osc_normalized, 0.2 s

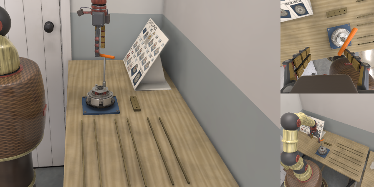R 421 160 1052, 0 -1 -100, -6 -100 1, 113. Base. Camera 469 -1273 1544, 10 89 -44, 100 -8 6

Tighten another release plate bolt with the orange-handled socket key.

[0.172, 0.087, -0.003, 0.004, -0.007, 0.057, -0.71, 0.000, 0.000, 0.000]
